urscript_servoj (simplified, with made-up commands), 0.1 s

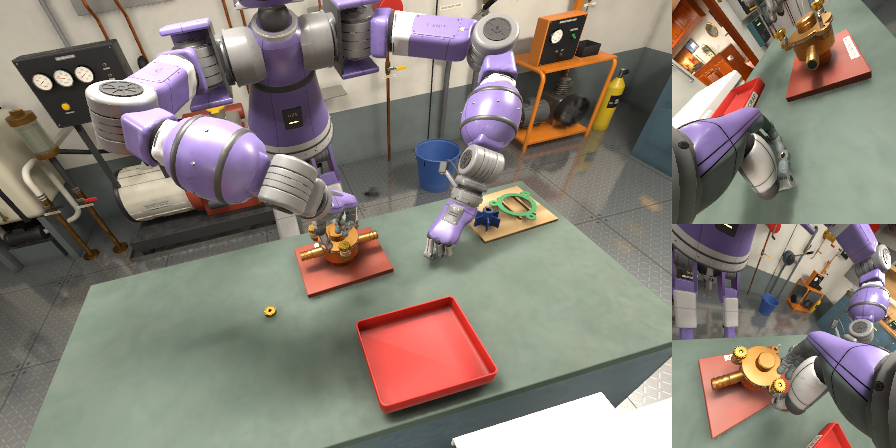R joints 121 23 -110 80 -43 68 93, 467 -10 142, 0 -2 -100, -63 77 -1, 30, tips 15 25 124, 24 69 126, 7 69 125, -10 41 66. L joints 108 61 -118 97 111 -24 -45, 473 225 0, -1 0 -100, -50 86 0, 4, tips 17 -33 106, 19 -60 108, 6 -45 63, -10 -43 55. Torso joints 433. Base. Camera 952 -94 607, -74 14 -66, 28 95 -12
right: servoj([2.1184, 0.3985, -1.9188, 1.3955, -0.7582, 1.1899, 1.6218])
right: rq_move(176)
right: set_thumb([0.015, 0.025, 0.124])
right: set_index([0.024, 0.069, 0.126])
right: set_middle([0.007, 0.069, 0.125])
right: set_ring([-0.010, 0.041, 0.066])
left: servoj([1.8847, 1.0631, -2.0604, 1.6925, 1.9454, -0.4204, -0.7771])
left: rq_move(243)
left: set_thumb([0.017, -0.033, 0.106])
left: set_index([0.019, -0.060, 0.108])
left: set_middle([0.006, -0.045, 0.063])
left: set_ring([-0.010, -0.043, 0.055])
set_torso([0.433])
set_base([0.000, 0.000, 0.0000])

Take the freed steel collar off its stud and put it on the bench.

right: servoj([2.1635, 0.4697, -1.9791, 1.5628, -0.7976, 0.9073, 1.9363])
right: rq_move(175)
right: set_ring([-0.010, 0.041, 0.065])
left: servoj([1.8704, 1.0574, -2.0566, 1.6842, 1.9456, -0.4115, -0.7836])
left: rq_move(255)
left: set_thumb([0.018, -0.040, 0.103])
left: set_index([0.020, -0.052, 0.104])
left: set_middle([0.006, -0.044, 0.063])
left: set_ring([-0.010, -0.042, 0.056])
